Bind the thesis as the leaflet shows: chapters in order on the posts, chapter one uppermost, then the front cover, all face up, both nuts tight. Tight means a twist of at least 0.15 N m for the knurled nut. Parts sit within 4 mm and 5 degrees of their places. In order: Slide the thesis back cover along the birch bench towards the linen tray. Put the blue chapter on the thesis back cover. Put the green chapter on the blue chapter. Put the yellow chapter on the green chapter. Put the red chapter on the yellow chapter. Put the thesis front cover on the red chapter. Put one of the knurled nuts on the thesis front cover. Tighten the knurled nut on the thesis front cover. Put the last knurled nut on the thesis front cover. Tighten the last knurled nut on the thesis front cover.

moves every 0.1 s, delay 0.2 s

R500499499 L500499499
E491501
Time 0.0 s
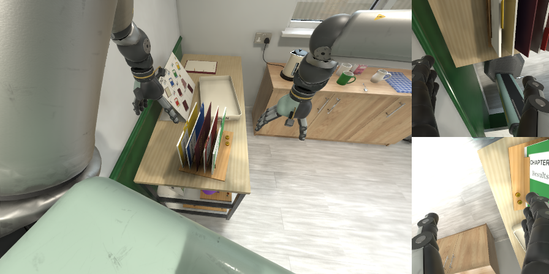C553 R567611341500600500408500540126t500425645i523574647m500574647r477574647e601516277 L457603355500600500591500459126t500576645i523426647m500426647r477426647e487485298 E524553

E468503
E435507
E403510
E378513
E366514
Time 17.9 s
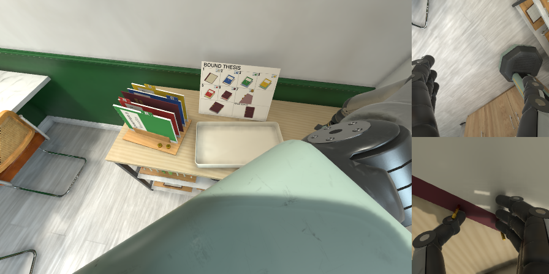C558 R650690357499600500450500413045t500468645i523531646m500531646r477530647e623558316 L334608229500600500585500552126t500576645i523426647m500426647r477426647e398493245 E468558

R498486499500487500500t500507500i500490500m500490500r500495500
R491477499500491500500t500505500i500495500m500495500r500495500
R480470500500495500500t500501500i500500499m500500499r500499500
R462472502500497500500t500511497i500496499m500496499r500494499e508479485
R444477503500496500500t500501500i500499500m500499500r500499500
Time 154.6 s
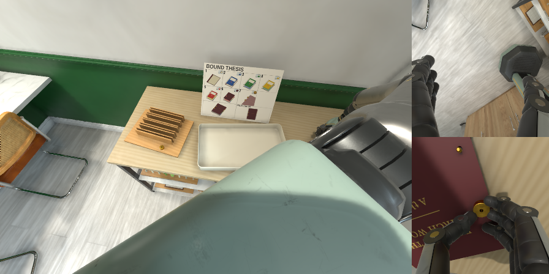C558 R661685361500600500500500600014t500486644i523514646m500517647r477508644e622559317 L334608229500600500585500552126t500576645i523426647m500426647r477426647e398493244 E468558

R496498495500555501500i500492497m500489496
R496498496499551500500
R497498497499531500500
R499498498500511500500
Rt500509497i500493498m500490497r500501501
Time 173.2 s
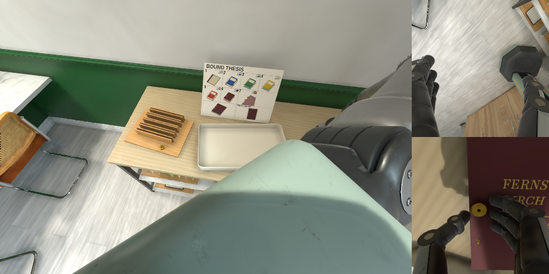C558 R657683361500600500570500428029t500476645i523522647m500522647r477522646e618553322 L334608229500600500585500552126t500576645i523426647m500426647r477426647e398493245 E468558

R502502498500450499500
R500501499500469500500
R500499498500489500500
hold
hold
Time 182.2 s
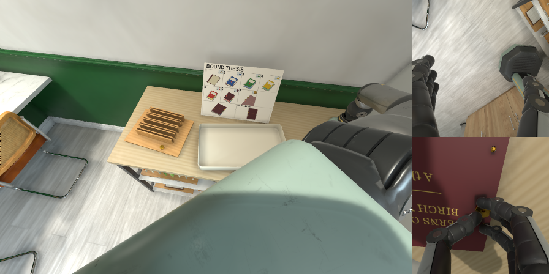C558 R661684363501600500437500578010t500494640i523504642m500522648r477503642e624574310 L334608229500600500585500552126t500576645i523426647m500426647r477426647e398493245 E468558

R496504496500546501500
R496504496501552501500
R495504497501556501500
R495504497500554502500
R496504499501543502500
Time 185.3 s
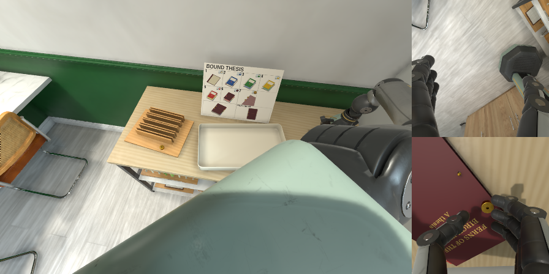C558 R654674359500600500506500600032t500474645i523524647m500524646r477523646e628578295 L334608229500600500585500552126t500576645i523426647m500426647r477426647e398493244 E468558

R434499481500464501500
R434500482500464501500
R434500482500464501500
R435500483499463501500
R435500483499463500500
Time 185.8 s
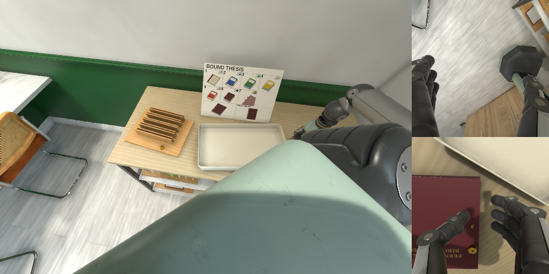C558 R617673348501600501434500575032t500474645i523524647m500524646r477523646e631580280 L334608229500600500585500552126t500576645i523426647m500426647r477426647e398493245 E468558

R434499485500463501500e498493524
R434499486500462501500e496491533
R438499488500464501500e491494540
R442499491500466501500e487489548
R452499493500472501500
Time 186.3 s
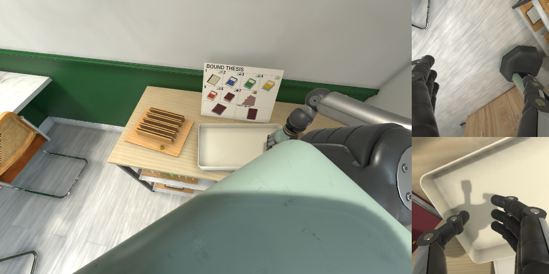C558 R581673339501600500401501514032t500474645i523524647m500524646r477523646e629577294 L334608229500600500585500552126t500576645i523426647m500426647r477426647e398493245 E468558

R468499495500481501500
R477499497500486501500
R480499498500488501500e488505518
R480499497500488500500e489521509
R479500497500487500500
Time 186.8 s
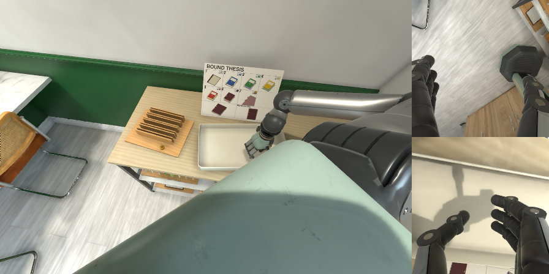C558 R561673336500600500404500474032t500474645i523524647m500524646r477523646e624571311 L334609229500600500585500552126t500576645i523426647m500426647r477426647e399493245 E468558

R476500497500486500500
R473500498500484500500e480530510
R469499498500481500500e477516521
R469499498500481500500e475505528
R469499498500481500500e474501530
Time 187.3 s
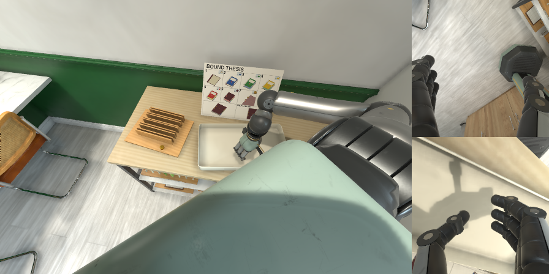C558 R546673335500600501416500446032t500474645i523524647m500524646r477523646e613587318 L334608229500600500585500552126t500576645i523426647m500426647r477426647e398493245 E468558

R468499499500480500500e471500530
R467499499500479500500e468499529
R467499499500479500500e467499527
R462499500500477500500e461500528
R450499502500469500500e447499532
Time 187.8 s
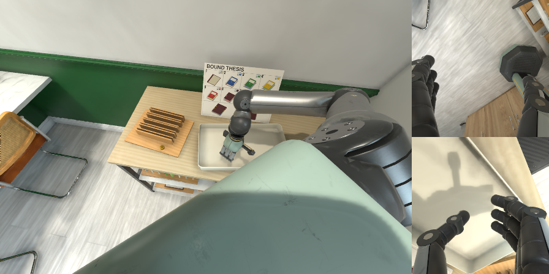C558 R528673334500600501443501418032t500474645i523524647m500524646r477523646e597587334 L334609229500600500585500552126t500576645i523426647m500426647r477426647e399493245 E468558

R438498504500461500500e435496533
R434498506500458500500e429489530
R433499507500457500500e426480526
R435498508500458500500e425472520
R435497510500457500500e423466513
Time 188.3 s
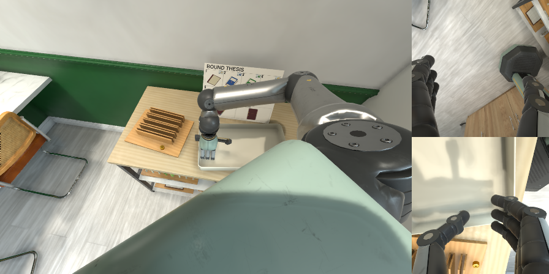C558 R501673336500600500499500400032t500474645i523524647m500524646r477523646e570585347 L334609229500600500585500552126t500576645i523426647m500426647r477426647e399493245 E468558

R436498512500457501500e427467504
R435498514500457501500e432478494
R435498514500457501500e435487486
R439498513500459501500
R452498511500467501500
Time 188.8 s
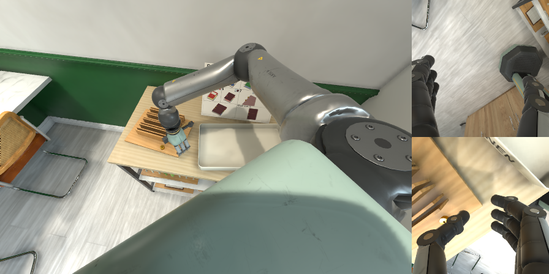C558 R461673342501600500578500438032t500474645i523524647m500524646r477523646e523568350 L335609228500600500585500552126t500576645i523426647m500426647r477426647e399493245 E468558

R468498507501477501500
R487499503501489501500
hold
R503499500
hold
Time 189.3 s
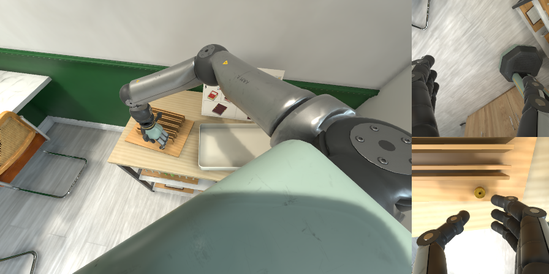C558 R442673346500600500597500477032t500474645i523524647m500524646r477523646e508566343 L335609228500600500585500552126t500576645i523426647m500426647r477426647e400493245 E468558

R501499499500500500500
R500500499t500502499i500498499
R501506499
R502515500t500506498i500497499m500498500r500499500
R502523501t500501500i500499500m500499500
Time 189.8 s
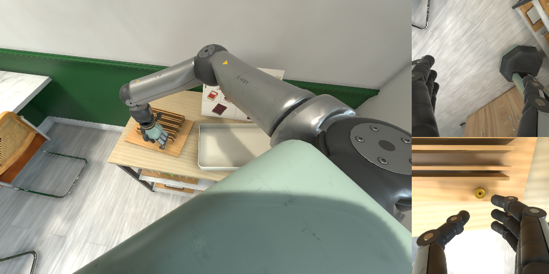C558 R442673346500600500597500478032t500475645i523524647m500524646r477523646e507566343 L335609228500600500585500552126t500576645i523426647m500426647r477426647e399493244 E468558

R501526501t500503499i500499500m500499500
R501525500t500499501i500501501m500501501r500501501
R501520500t500498501m500500501r500500501
R501514499t500498501i500500501m500499500r500499500
R502511499t500499500i500499500
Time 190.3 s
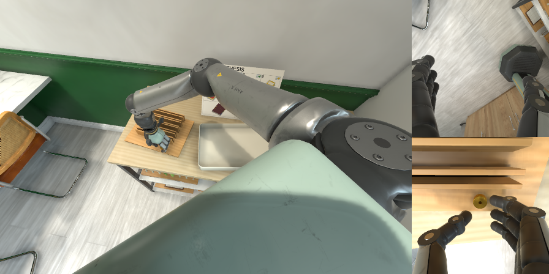C558 R442685347500600500597500477028t500478644i523522646m500523646r477523646e505573340 L335608228500600500585500552126t500576645i523426647m500426647r477426647e400493244 E468558

R502506500
hold
hold
hold
Rt500502500i500497500m500498500r500498500
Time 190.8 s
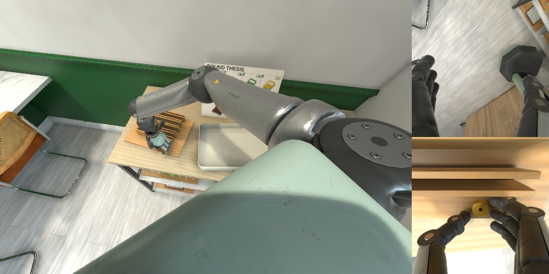C558 R442690347500600500597500477029t500476645i523522647m500522646r477522646e503577338 L335608229500600500585500552126t500576645i523426647m500426647r477426647e399493245 E468558

Rt500504500i500495500m500495500r500495500
hold
Rt500504500i500495500m500495500r500495500
Rt500504500i500495500m500495500r500495500
Rt500504500
Rt500504500
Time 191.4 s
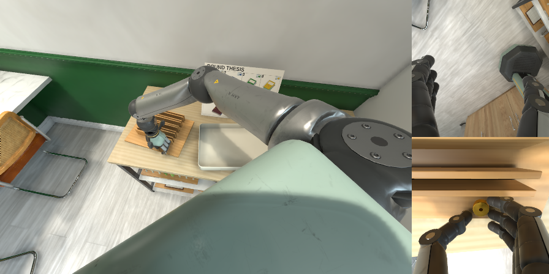C558 R442690347500600500597500477022t500479645i523518647m500518646r477517646e503577338 L335609229500600500585500552126t500576645i523426647m500426647r477426647e399493245 E468558

Rt500503499i500498499
Rt500509497i500495499m500496499r500496499
Rt500514494i500493497m500493497r500494497
Rm500493498r500494498
Ri500492497m500492497r500495498
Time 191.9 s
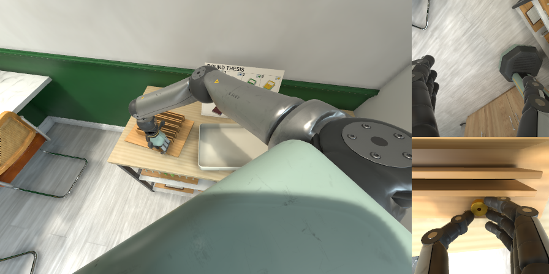C558 R442690347500600500597500477015t500482644i523514646m500515646r477513646e504577338 L335609229500600500585500552126t500576645i523426647m500426647r477426647e399493245 E468558

Rt500511496m500491497
Rr500499500
hold
hold
R502499499
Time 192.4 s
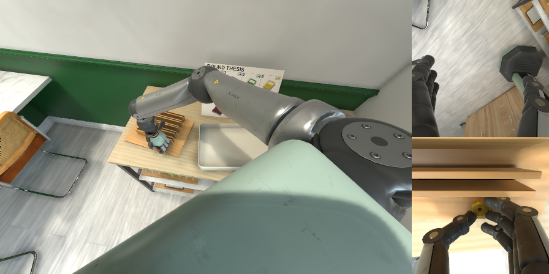C558 R442690347500600500597500477012t500485643i523514646m500514646r477507644e503577338 L335608229500600500585500552126t500576645i523426647m500426647r477426647e399493245 E468558

R502496499
R502489500t500507497i500493498m500493498r500501500
R502477500t500505498m500494498r500502501
R501469499i500493498
R501469499
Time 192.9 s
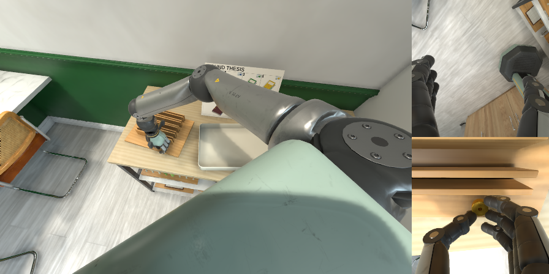C558 R442687347500600500597500477012t500485643i523514646m500515646r477507644e505573340 L335609228500600500585500552126t500576645i523426647m500426647r477426647e400493244 E468558

R502475500
R502487499
hold
hold
hold
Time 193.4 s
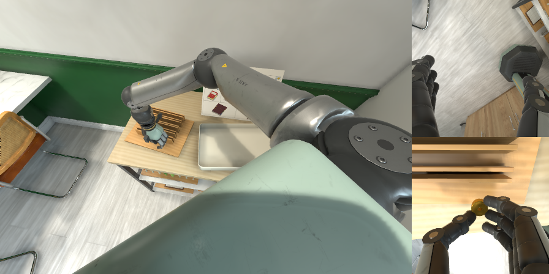C558 R442675347500600500597500477012t500484644i523514646m500514646r477508645e507567343 L335608228500600500585500552126t500576645i523426647m500426647r477426647e399493245 E468558

hold
hold
R503500500
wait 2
R510495500
R522491499500499500500
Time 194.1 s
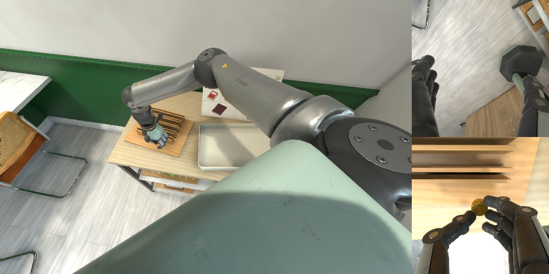C558 R443676347500600500597500477012t500484644i523514646m500514646r477508645e508568343 L335608228500600500585500552126t500576645i523426647m500426647r477426647e400493244 E468558

R541492499500498500500
R557497499500498500500
R566499499500498500500t500507498
R567499499499497500500t500506498
R566500499499497500500
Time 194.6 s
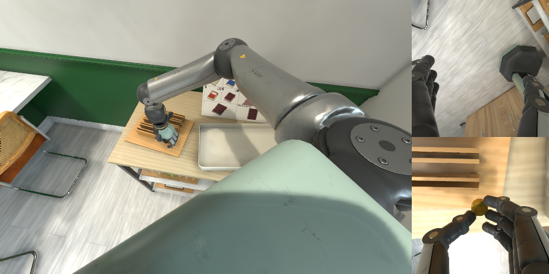C558 R459673347500600501598500480012t500484644i523514646m500514646r477508645e524565351 L335609228500600500585500552126t500576645i523426647m500426647r477426647e400493245 E468558

R565500498500497500500e557492505
R566500498500497499500t500506498
R566500499499498499500
R567500499499498500500
R567500498
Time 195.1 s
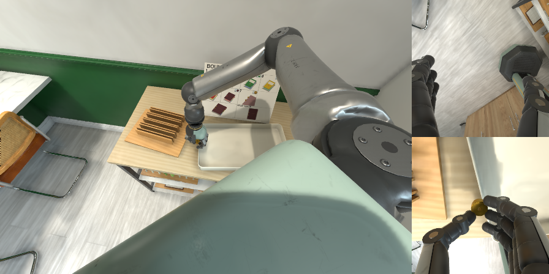C558 R498673346500600501599500485012t500484644i523513646m500514646r477508645e564561354 L335608228500600500585500552126t500576645i523426647m500426647r477426647e399493244 E468558

R565499498
R566500498
R566500498
R564500498500499500500t500505499i500494498m500495499r500501500
R565499498
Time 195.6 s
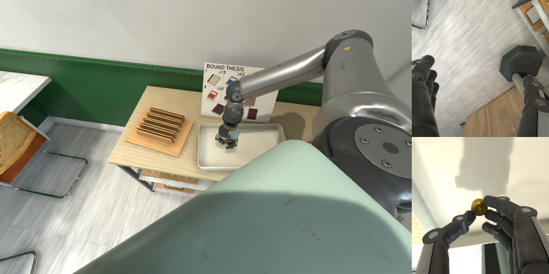C558 R531673346500600500599500487012t500484644i523513646m500514646r477508645e592559345 L335608228500600500585500552126t500576645i523426647m500426647r477426647e399493244 E468558

R565500498i500495498
R565500498m500496498
R565499498t500505498i500496498r500501500
R565499498t500504499m500497499
R564500499
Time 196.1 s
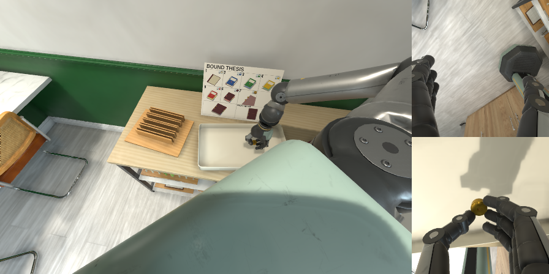C558 R566673346500600500599500488013t500483645i523513646m500514646r477509645e620557320 L334608229500600500585500552126t500576645i523426647m500426647r477426647e398493245 E468558

R565500499t500504498
R564499499t500505498i500496499e512497467
R565499498500499500500
R565499498
R565499498t500506498m500496498
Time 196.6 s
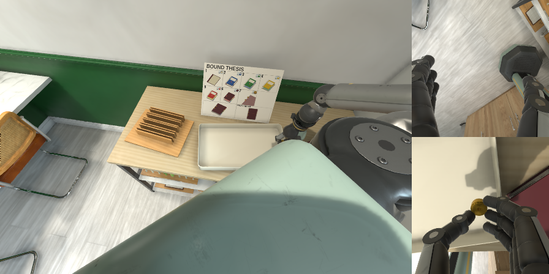C558 R606673347500600500599500488013t500483645i523513646m500514646r477510645e633554294 L334608229500600500585500552126t500576645i523426647m500426647r477426647e398493245 E468558

R562499498i500495498m500495498r500499500e501490496
R550499498e499487504
R535499499e497490509
R518499500e498492507
Rm500496499e499498503
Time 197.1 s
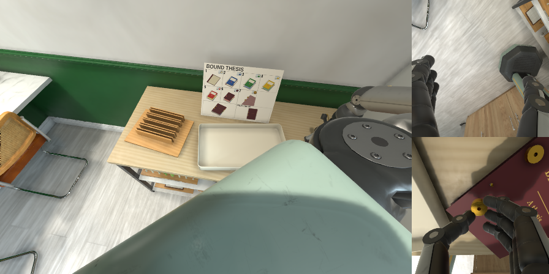C558 R636673346500600500599500489013t500483645i523513646m500514646r477510645e633550292 L334608229500600500585500552126t500576645i523426647m500426647r477426647e398493245 E468558

hold
hold
R500498498501500500500
Rt500505498
R500502501
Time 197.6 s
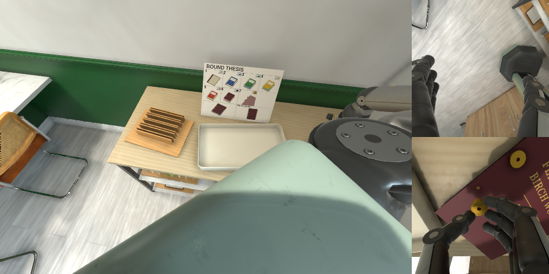C558 R640673346500600500599500489013t500483645i523513646m500514646r477509645e633548294 L334608229500600500585500552126t500576645i523426647m500426647r477426647e398493245 E468558

R500507505500500499500e496501513
R500511507e494501519
R500514508500500499500
R501513506
R500509502
